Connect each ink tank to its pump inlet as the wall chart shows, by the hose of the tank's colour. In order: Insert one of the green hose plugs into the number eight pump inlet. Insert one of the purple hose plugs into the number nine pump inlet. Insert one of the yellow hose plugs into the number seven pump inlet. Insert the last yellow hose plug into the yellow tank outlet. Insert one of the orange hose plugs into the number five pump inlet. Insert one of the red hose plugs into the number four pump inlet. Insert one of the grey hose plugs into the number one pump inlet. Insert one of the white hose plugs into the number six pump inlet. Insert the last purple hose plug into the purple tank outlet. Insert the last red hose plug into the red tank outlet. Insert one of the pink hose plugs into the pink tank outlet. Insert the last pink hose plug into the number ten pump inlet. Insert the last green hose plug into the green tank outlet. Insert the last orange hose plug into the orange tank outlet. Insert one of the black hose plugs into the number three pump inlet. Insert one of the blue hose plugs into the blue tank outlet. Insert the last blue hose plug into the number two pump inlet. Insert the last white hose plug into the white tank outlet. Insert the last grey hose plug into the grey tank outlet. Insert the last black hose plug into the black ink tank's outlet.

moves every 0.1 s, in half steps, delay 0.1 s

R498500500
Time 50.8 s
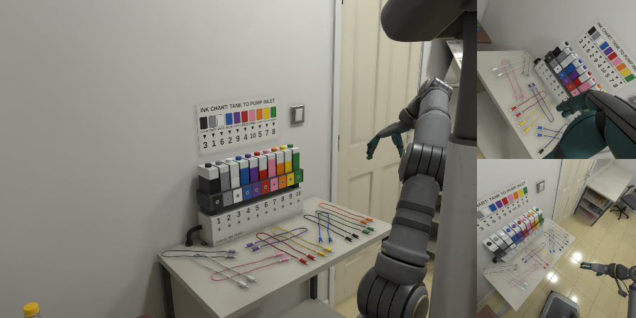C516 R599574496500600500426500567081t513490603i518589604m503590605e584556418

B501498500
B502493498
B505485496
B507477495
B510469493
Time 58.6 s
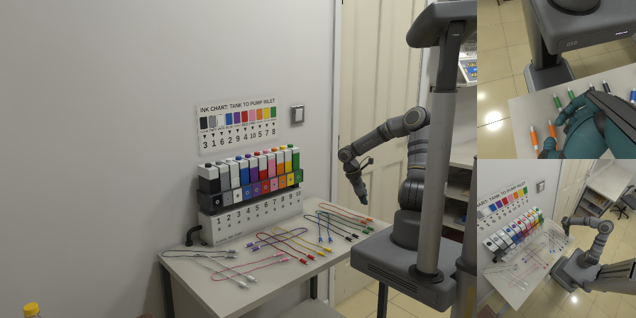C516 R624649598550578537476553419011t515523591i515556592m505537563e649561554

R495546472439568503500e532598581
R496552474434562498500e539622581
R498558474433554494500e536632571
R498562476439546495500e522622554
R499562480453534495500e515602535
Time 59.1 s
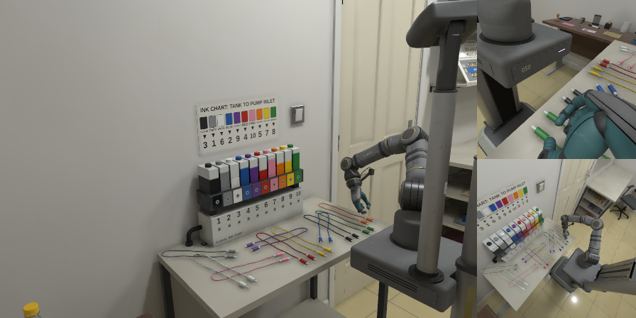C516 R623660590552580470434515426011t515523591i515556592m505537563e656583571

R500558485468522496500e512588524
R500540492485512498500e511556512
hold
R500504500500502500500
hold
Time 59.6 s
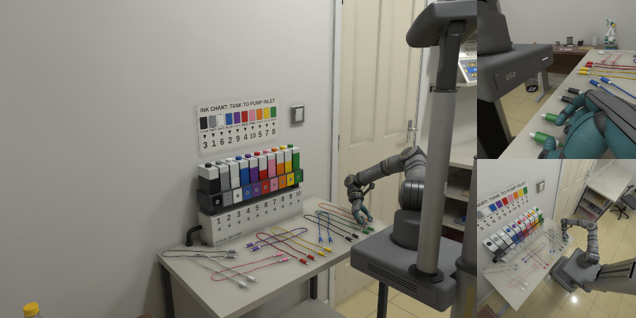C516 R622670586546568443422500437011t515523591i515556592m505537563e659600577

hold
R503506495498500499500
R508512490498502499500
R510520489498502499500
R510520491
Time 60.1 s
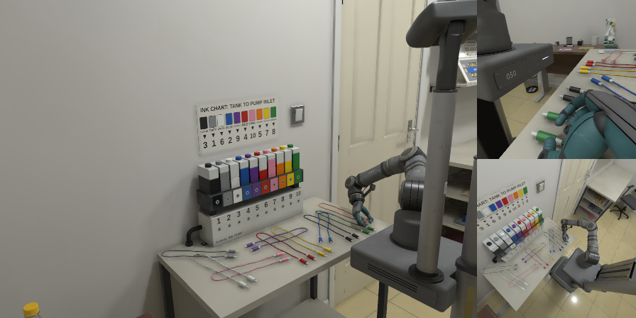C516 R623672585546567442421500438011t515523591i515556592m505537563e659601577

R505520495
R501516498
R500512500
hold
hold
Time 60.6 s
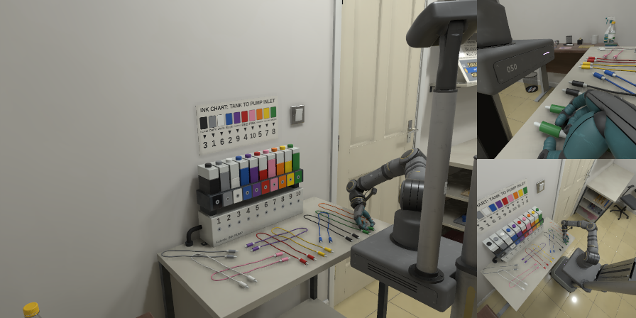C516 R624676584546567441421500438011t515523591i515556592m505537562e660603577

hold
Rt500502500i500498500
Rt500505500i501495500
hold
Ri501495500
Rt500502500i500501500
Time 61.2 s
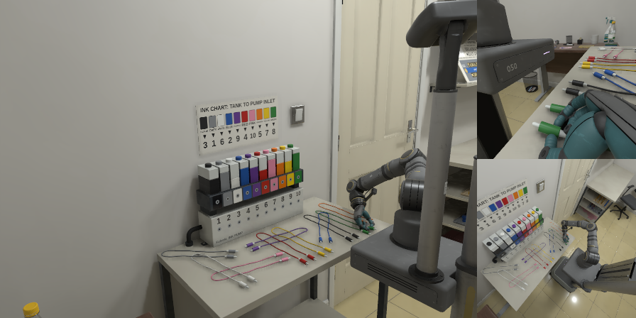C516 R624676584546567442421500438005t515527591i515552592m505537562e660603577

Ri499502500
Rt500502500
Rt500503500
Rt500504500
Rt500500499i500498499
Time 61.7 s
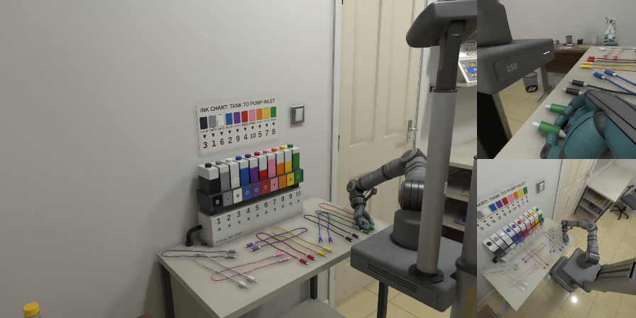C516 R624676584546567442421500438003t515530591i515553592m505537562e660603577

Rt500505497i501493497m500500498
Rt501510494i502488494m500500497
Rt502512493i503487493
Rt502512493m500500497
hold
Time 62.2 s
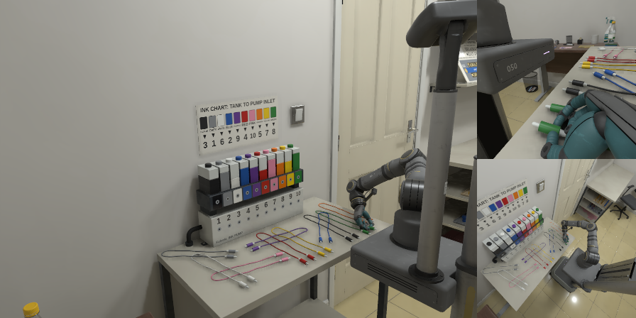C516 R624676584546567442421500438001t515530590i518551591m505537560e660603577

Rt501513492m500500497
hold
hold
Rm500500498
R498492500500498500500t503518488i496485491m500500498
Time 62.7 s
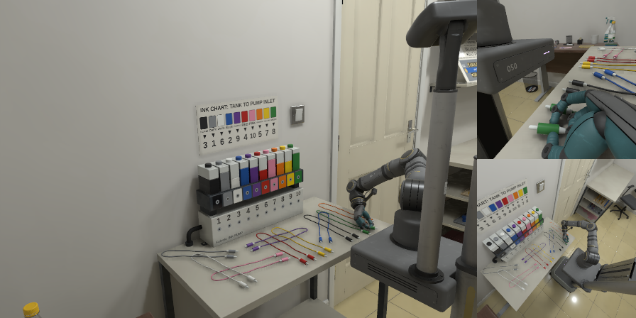C516 R624676584546567441421500438000t514530591i522550591m505537556e660603577

R494468500500494500500t504521485i497482488m500500498
R484444502500482500500i498481487m500500498
R467428502500464500500t505521485i502479485m500501498
R451430504500444502500
R441442504500432502500
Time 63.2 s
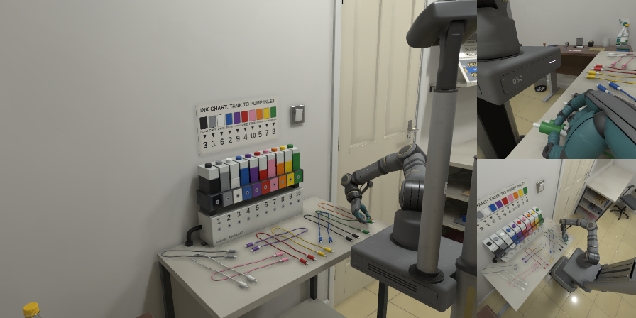C516 R622668584551567447428500431000t514531590i516551592m505537553e657598577

R437456505503426503500
R435466504501422504500e413498514
R433474504501422504500e412502510
R434480506500422502500e408498502
R434484506501422504500e401480492
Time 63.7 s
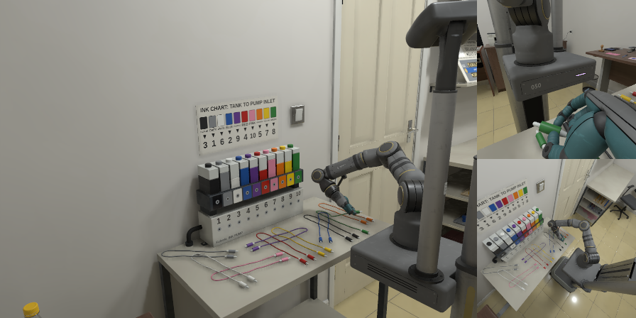C516 R607658587571570487483500402000t514531590i516551592m505538553e639595580

R435488506501422504500e400468480
R435488504499422504500e407468474
R434492506499422504500e414470468
R434492506499422504500e418466461
R434496508499422504500e422460451
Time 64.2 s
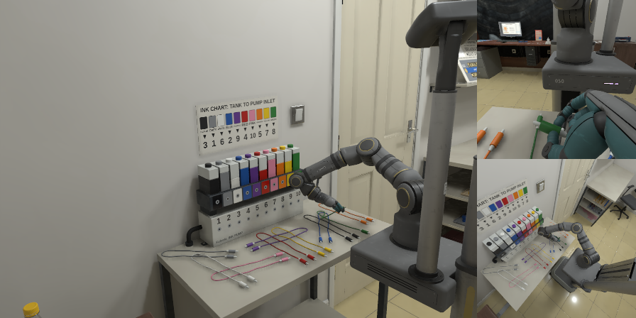C516 R592655589563572529542500409000t514531590i515551592m505538553e617590576

R436496508499424502500e428456444
R436498508499424502500e436456440
R438500509497422503500e449458443
R438502509497422503500
R441504511497422503500
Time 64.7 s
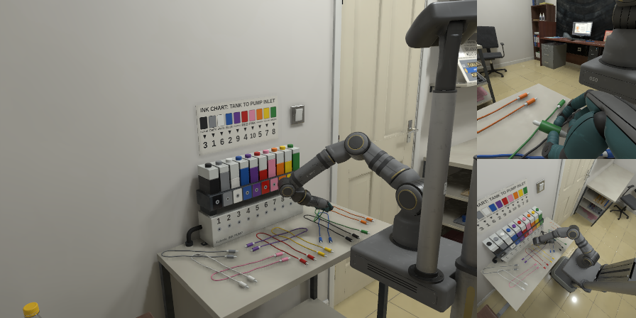C516 R578655592538573556583500444000t514531590i515551592m505538553e602581564

R441506513497422503500
R444506514496422501500
R442506516496422501500
R441508519496422501500
R438510526496424501500
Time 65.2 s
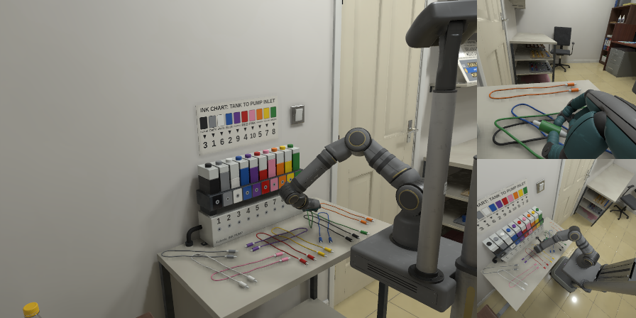C516 R562657595495576565600499508000t514531590i515551592m505538553e600576558

R436512534496428499500
R437512545496438499500
R442514549498450499500
R452512549498468500500
R465508542500484502500
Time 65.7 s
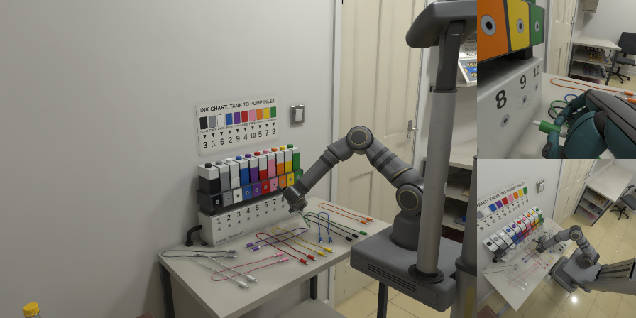C516 R548659602468578554586499552000t514531590i515551592m505538553e601574558

R482504527500494502500
hold
hold
hold
hold
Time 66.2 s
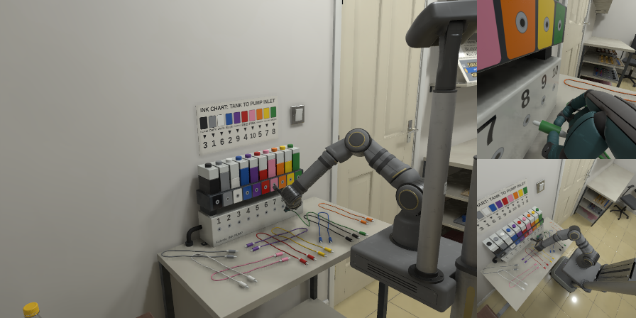C516 R543661607464578551581499558000t514531590i515551592m505538553e600577560

hold
hold
R502498501t502521485
hold
hold
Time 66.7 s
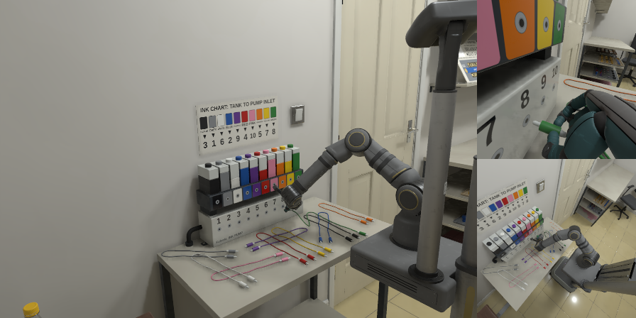C516 R543661607464578551581499558000t514531590i515551592m505538553e600577560

hold
hold
hold
hold
hold
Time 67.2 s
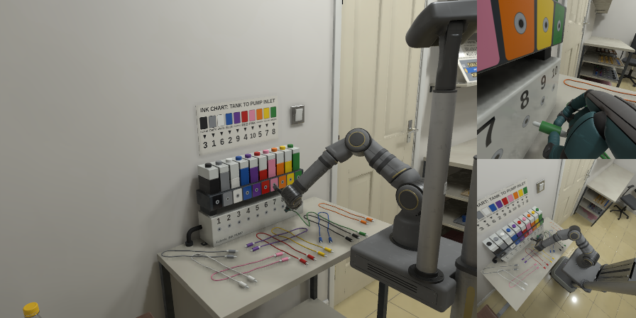C516 R543660608464578551581499558000t513531590i515551592m505538553e600577560

hold
hold
hold
hold
hold
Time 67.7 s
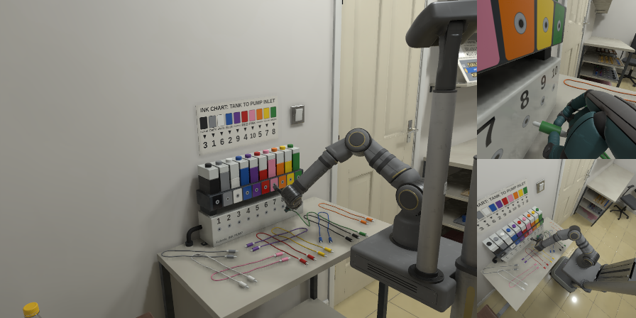C516 R543660608464578551581499558000t513531590i515551592m505538553e600577560

hold
R495496503495506497500
R491494504493512496500
R487494507493512496500
R490496511
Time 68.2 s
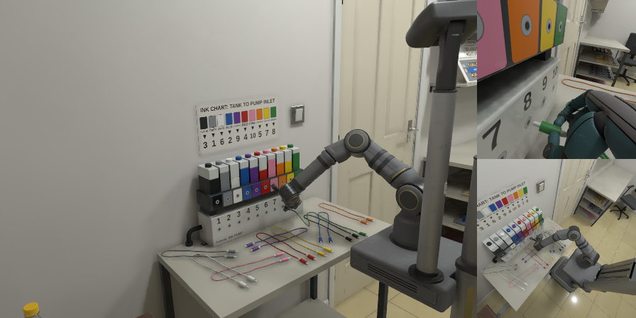C516 R542660608467580551584500555000t513531590i515551592m505538553e600578560

R491498513
R495498512
R496500507
R498498507
hold
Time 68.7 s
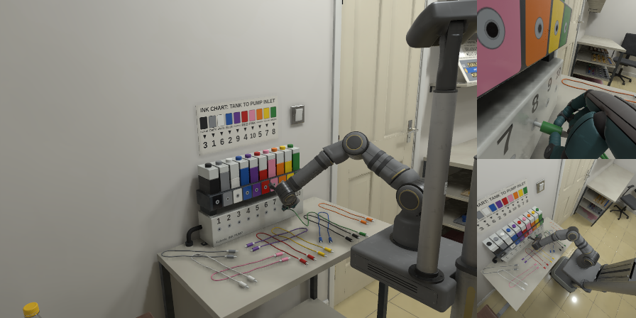C516 R541660609469580551585500553000t512532590i515551592m505538553e598580560

hold
hold
hold
hold
hold
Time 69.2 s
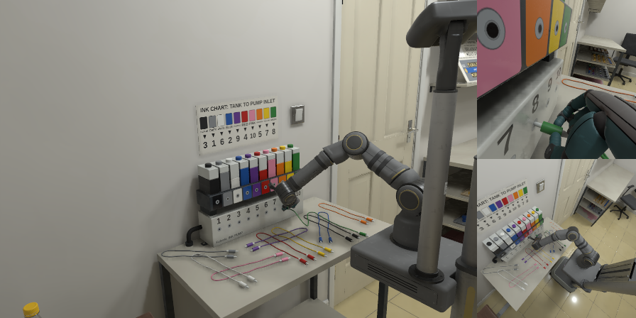C516 R541660609469580551585500553000t511532590i515551592m505538553e598580560

hold
hold
hold
hold
R502500500
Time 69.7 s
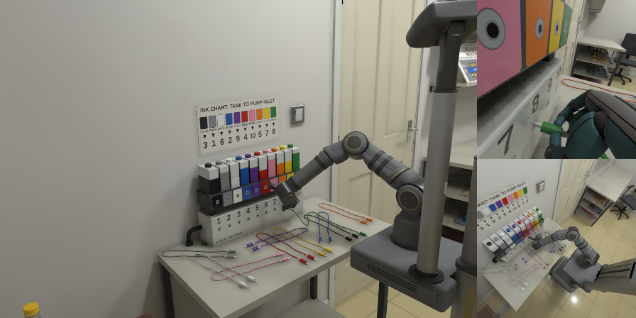C516 R541660609469580551585500553000t511532590i515551592m505538553e598580560

R507500494
hold
hold
R502498500
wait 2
R501500504t506521485i504480486
